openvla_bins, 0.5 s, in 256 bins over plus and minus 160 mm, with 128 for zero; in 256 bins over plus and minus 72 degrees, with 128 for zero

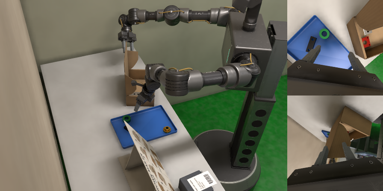R -95 -276 2041, 9 97 -23, 79 7 60, 46. L -13 49 1804, -28 59 76, 55 -55 63, 90. Base. Camera 1370, 1 -74 -68

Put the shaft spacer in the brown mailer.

128 128 128 128 128 128 106 72 146 121 127 163 157 208 128 128 128
